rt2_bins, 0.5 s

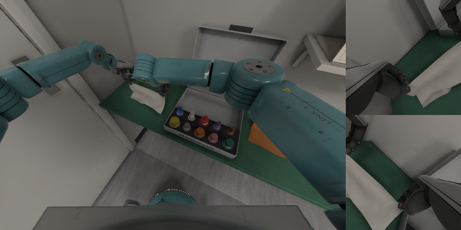R 593 45 95, 0 0 -100, 89 -46 0, 0, tips 11 41 123, 18 50 125, 4 51 124. L 685 223 94, 0 0 -100, -89 46 0, 0, tips 16 -41 123, 22 -53 125, 4 -51 123. Base. Camera 175 0 490, 59 0 -81, 0 -100 0

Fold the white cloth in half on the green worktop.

0 142 121 109 128 128 128 255 128 128 128 128 128 128 128 128 128 143 120 108 128 128 128 255 128 128 128 128 128 128 128 128 128 128 128 128
